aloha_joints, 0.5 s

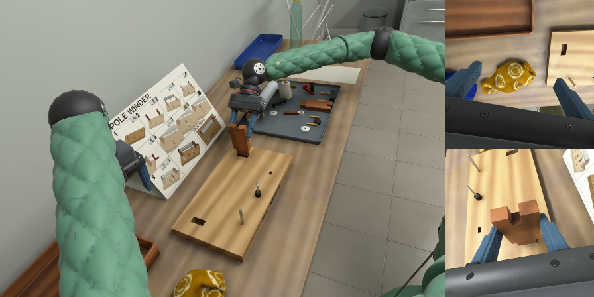R joints 88 28 -86 95 -55 58 -48, 758 132 130, -23 73 -64, 96 27 -4, 55. L joints 142 74 -125 102 106 -102 25, 661 583 279, 0 0 -100, 0 -100 0, 110. Torso joints 521. Base. Camera 182 702 732, 59 -50 -63, -72 -68 -13
[2.483, 1.293, -2.189, 1.779, 1.843, -1.782, 0.442, 1.00, 1.542, 0.493, -1.493, 1.655, -0.957, 1.004, -0.838, 0.50, 0.521, 0.000, 0.000, 0.000]

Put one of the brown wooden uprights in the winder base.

[2.483, 1.292, -2.188, 1.779, 1.843, -1.782, 0.442, 1.00, 1.521, 0.498, -1.485, 1.659, -0.961, 0.987, -0.859, 0.41, 0.521, 0.000, 0.000, 0.000]
